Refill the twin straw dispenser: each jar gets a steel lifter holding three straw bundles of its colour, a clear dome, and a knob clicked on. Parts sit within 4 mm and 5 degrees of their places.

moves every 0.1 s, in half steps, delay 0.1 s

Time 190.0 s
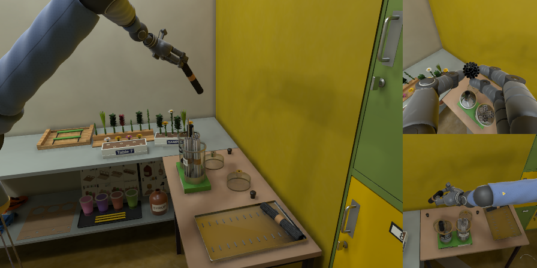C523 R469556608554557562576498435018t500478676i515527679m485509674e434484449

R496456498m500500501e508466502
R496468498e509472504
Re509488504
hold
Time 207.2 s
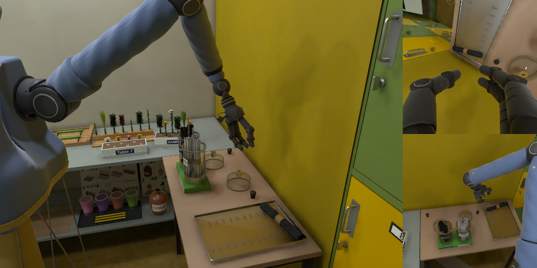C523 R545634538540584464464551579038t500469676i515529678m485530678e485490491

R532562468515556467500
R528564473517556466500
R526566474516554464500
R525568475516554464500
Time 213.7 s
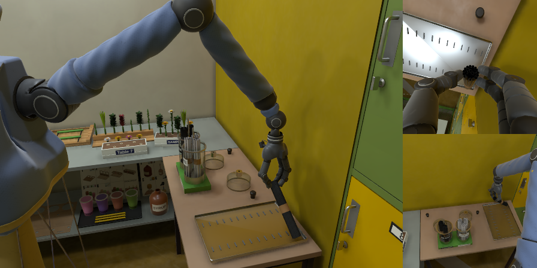C523 R569661511500600497588501548027t500475677i515526678m485524678e489499482

R499424465537486526500
R487422487530488519500
R471418513522490510500
R455418537515494502500
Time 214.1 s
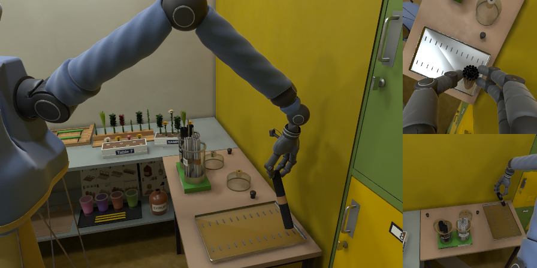C523 R568645506483596521582502558027t500475677i515526678m485524678e485497466

R443420559511496495500e463458478
R436424571508498495500e461454487
R431424578507498496500
R432428580505498497500
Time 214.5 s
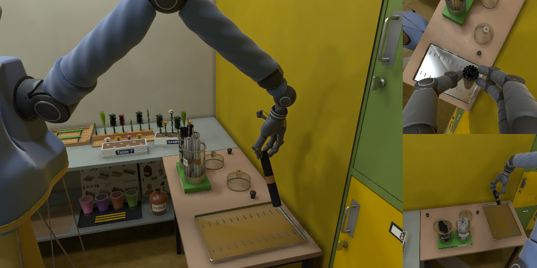C523 R556629518485595528580495560027t500475677i515526678m485524678e474485460

R432430580505498497500
R432432580506498499500
R430432581507498500500e474476492
R429432579507498500500e478482490
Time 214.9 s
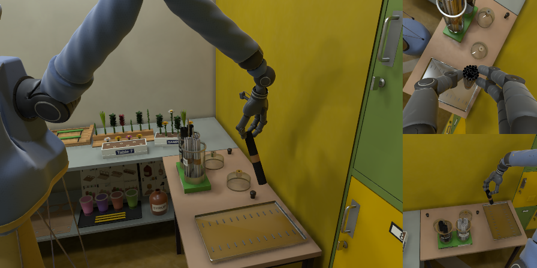C523 R542615535487594531579491560027t500475677i515526678m485524678e465476456

R429434579507498503500e495514461
R429434579508498505500e517552433
R432436580509496506500e528562438
R432438580510496508500e539574450
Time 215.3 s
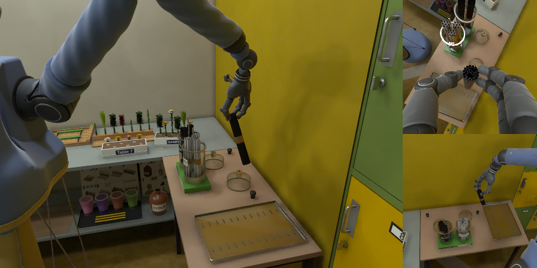C523 R528602552486592535579489561027t500475677i515526678m485524678e461477448

R428438582509498511500e545576463
R427438583509498511500
R427438583509496511500
R425438584510496513500
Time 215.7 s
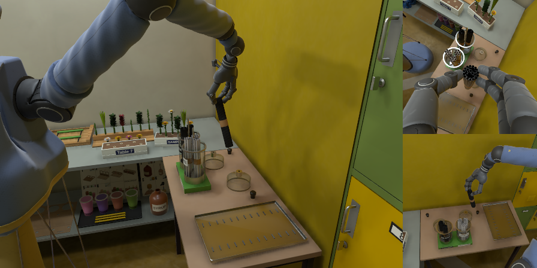C523 R513589570479589541578490562027t500475677i515526678m485524678e467489440

R427442583511498517500
R430444584512498519500
R430448584512498519500e543544523
R432454580511498517500
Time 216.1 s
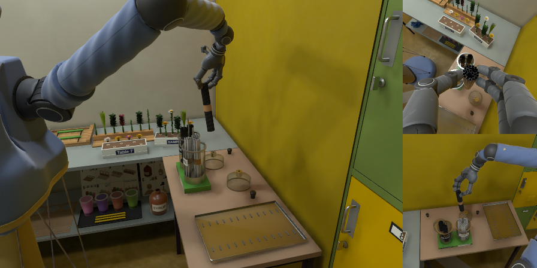C523 R498577588469583546578494562027t500475677i515526678m485524678e473495442

R436462571509500515500
R446472557508500514500
R459480544506500510500
R473488529
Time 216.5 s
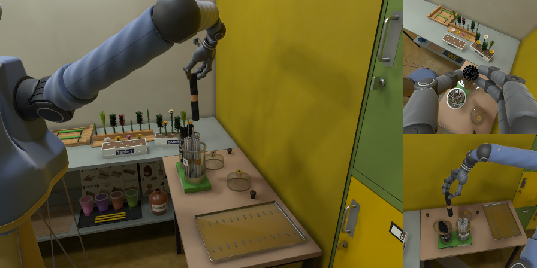C523 R486570602461577550578499562027t500475677i515526678m485524678e481503448

R484494512502500503500
hold
hold
hold
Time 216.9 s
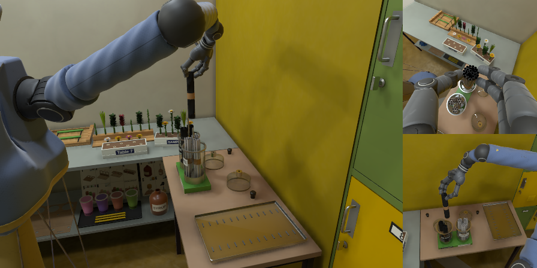C523 R484569605459576551578500562027t500475677i515526678m485524678e484506450

R498508497502496499500
R498520497503494501500
R498536497503494501500e509512504
R498552497502494499500
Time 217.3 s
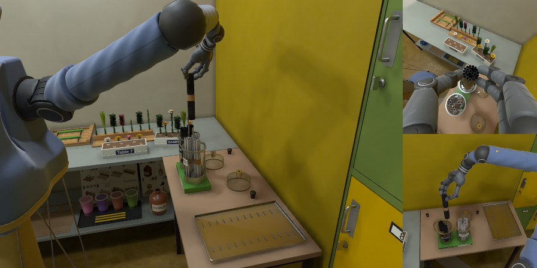C523 R484573605458575551576499565027t500475677i515526678m485524678e484507450

R495570496502496499500
R495584496500496500500
R496594498
R496598498500500500500e517530513
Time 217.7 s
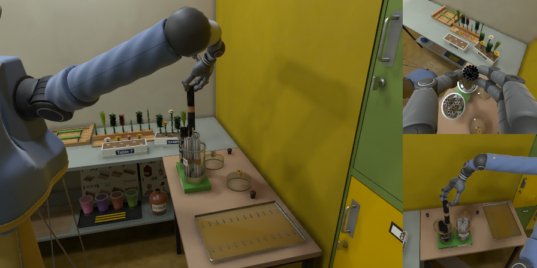C523 R484589604456575550574499567027t500475677i515526678m485524678e487512451

R496602498e517530513
R498600497e519530516
R498598497
R496600498
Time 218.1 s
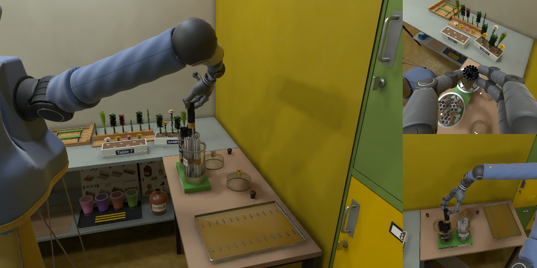C523 R484611604456574550574499567027t500475677i515526678m485524678e491518453

R496598498
R497592499
R498580497
R498566497
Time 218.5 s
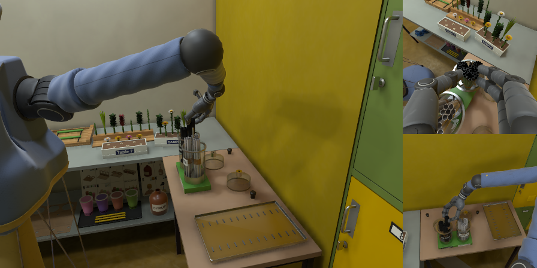C523 R484632605456574550574499567027t500475677i515526678m485524678e496525458

R498548497
R496534498
R497518499
R497508499t500513496i500489497m500490497
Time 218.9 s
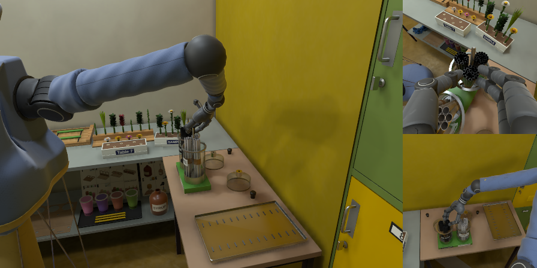C523 R484642605456575550574499567027t500475677i515526678m485524678e498529461

R499502498t500504499i500496499m500497499
Rt500499500i500501500m500501500
Rt500498500i500502500m500502500
R497500499t500497500i500503500m500503500
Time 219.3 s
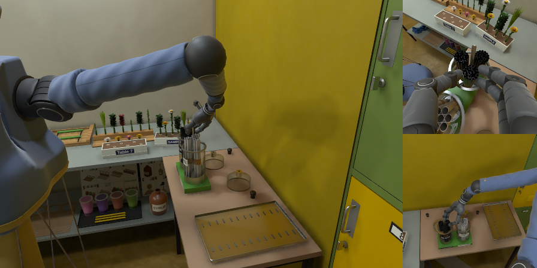C523 R484643604456575550574499567030t500473677i515527678m485525678e498529461

Rt500496500i500504500m500505500
Rt500495500i500504500m500506500
Ri500501500m500506500
hold
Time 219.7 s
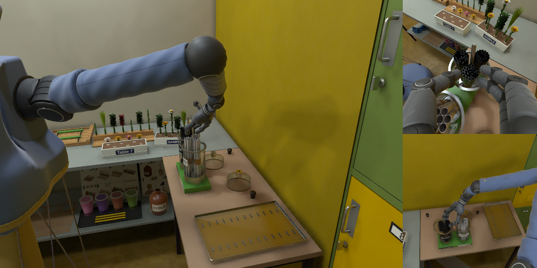C523 R484643605456575550574499567039t500469677i515531678m485529678e498530461

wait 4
R497494499
Rm500501501
R497492499m500500501
R498490497m500499500
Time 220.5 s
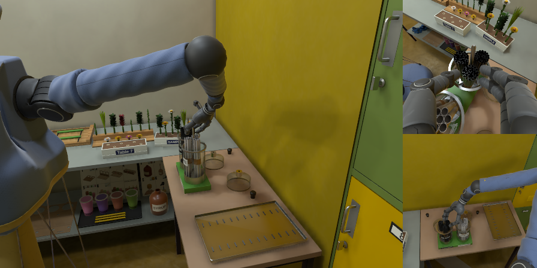C523 R484643605456575550574499567041t500467677i515531678m485532678e498530461

R498486497
R496480498
R497472499
R497468499
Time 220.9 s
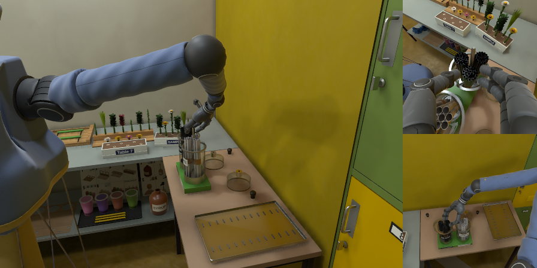C523 R484640605456575550574499567041t500467677i515531678m485531678e498529460

R497468499
R498472497
R498482497
hold
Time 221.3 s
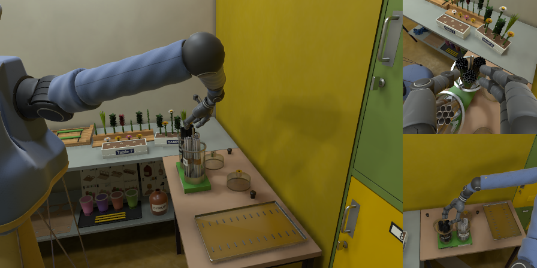C523 R484635605456575550574499567041t500467677i515531678m485531678e496527459

hold
hold
R497490499501494494500
R497482499504488488500t500501500m500499500
R496474498508482479500
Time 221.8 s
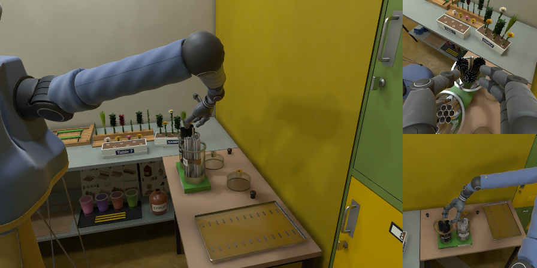C523 R484634605456575550573498568041t500467677i515531678m485531678e496526459

R496468498511474472500
R494462499512466462500e487458513
R494460499513458457500e484450512
R493460500514454454500e481448512
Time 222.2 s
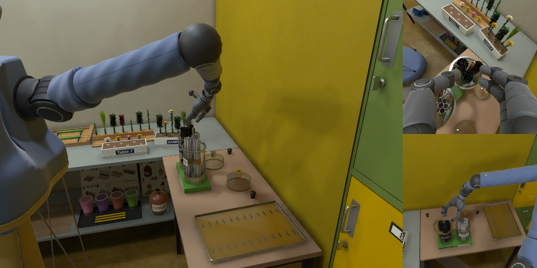C523 R484628605463580548557479579040t500468677i515531678m485530678e494520459

R494458499514454454500e479448508
R494458499512452455500e479446511
R496458500511452453500
R493460500507450454500
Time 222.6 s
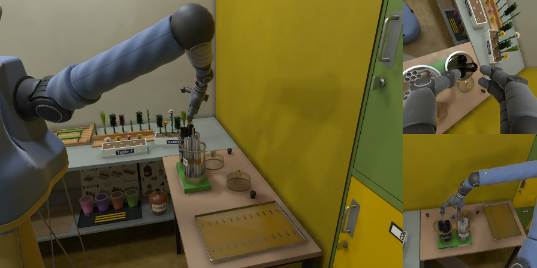C523 R483620605476586545518458589040t500468677i515531678m485530678e489508461

R493460500505450455500
R493460500503450456500e469438522
R491460501501450457500
R490458499499448456500
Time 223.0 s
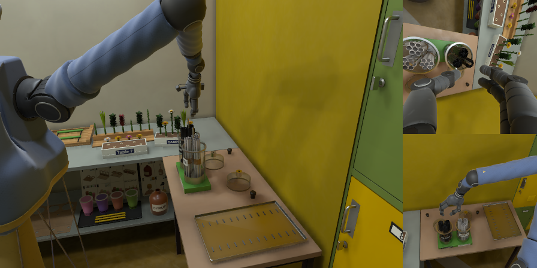C523 R483613605489590542471457585040t500468677i515531678m485530678e483495465

R488460500496446455500
R488460500493448458500e458436535
R487462501491448459500e460442534
R482466504490446461500e484474527
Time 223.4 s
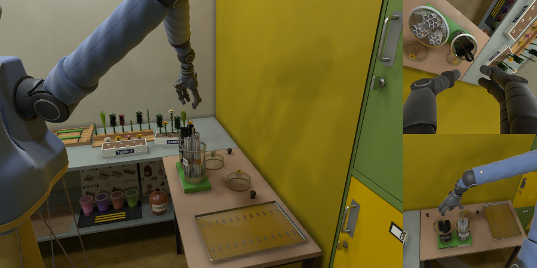C523 R481605605503593538429476567040t500468677i515531678m485530678e474481472

R480472505487446461500e509502523
R477486505486446462500e514506534
R477496505483448461500e500490549
R475508506480448463500e507498557
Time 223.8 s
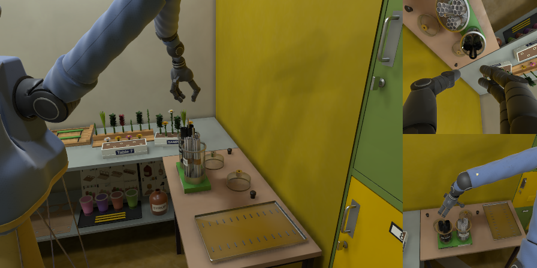C523 R478600606516593533406504534040t500468677i515531678m485530678e473477478

R473516505477446463500e505496565
R477526505476448465500e511504571
R482530502473448465500e511506575
R487534501473448467500e506504581
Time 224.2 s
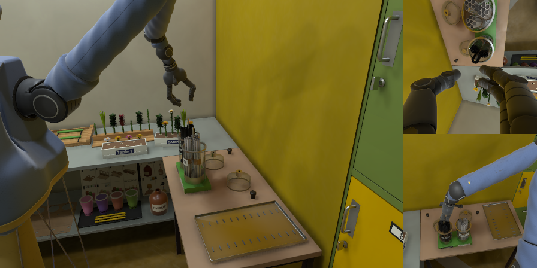C523 R474603608529592527405532494040t500468677i515531678m485530678e472474491

R488534503471448469500e511512583
R487532501468450468500e508514589
R487534501465450470500e515528589
R488534500463450471500e499516597
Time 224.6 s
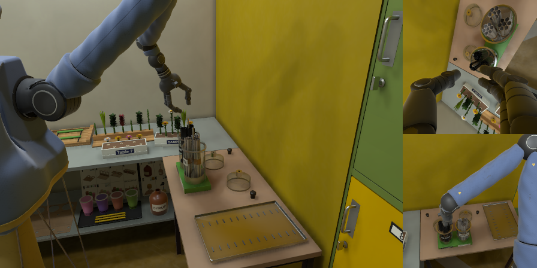C523 R472611609542589520425546453040t500468677i515531678m485530678e473475509

R490536499462452472500e477498604
R491534501462454472500e464492609
R491534501460454473500e487520604
R493538500457454477500e489530603
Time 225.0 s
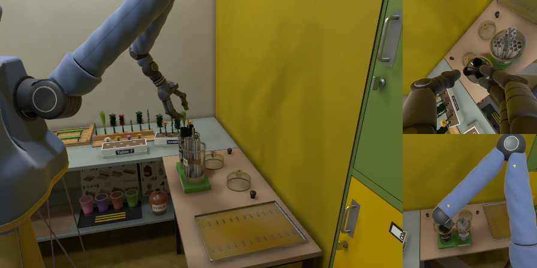C523 R471619609554583513458540419040t500468677i515531678m485530678e469475531

R496542498456456478500e471522610
R494540499460462480500e457514609
R493534500465468482500e461518597
R493526500473474486500e471520575
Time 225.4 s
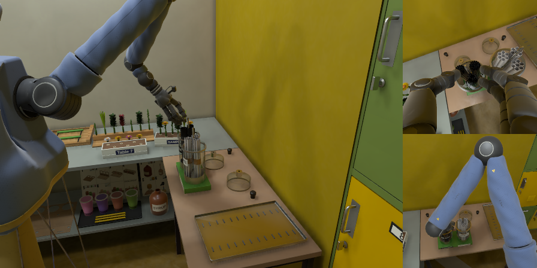C523 R470628609563577506491515402040t500468677i515531678m485530678e462478554

R496520498480482491500
R498510497
R498502497497498499500
hold
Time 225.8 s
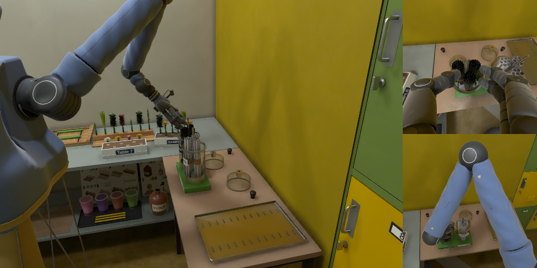C523 R470633610568573504505500400040t500468677i515531678m485530678e457481566

hold
R496502498
R497508499
R497514499
